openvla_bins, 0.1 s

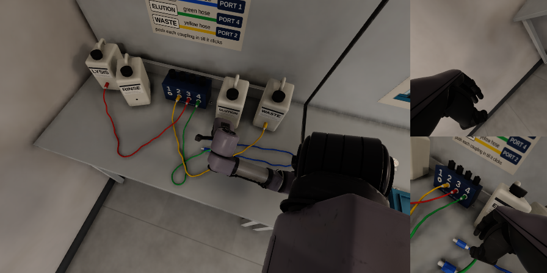R 41 -9 789, -14 37 92, 21 -89 40, 23, tips 15 28 124, 22 66 126, 5 66 125, -11 40 66, -27 37 59. L -443 510 377, -14 64 75, 93 36 -13, 23, tips 15 -28 124, 22 -66 125, 5 -66 125, -11 -40 67, -27 -38 59. Base. Head -66 62. Camera 1621, 0 -47 -88

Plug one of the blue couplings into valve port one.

128 128 131 128 128 128 61 128 128 128 128 128 128 128 128 128 128 128 128 128 128 128 128 128 128 128 128 128 62 128 128 128 128 128 128 128 128 128 128 128 128 128 128 128 128 128 128 128 128
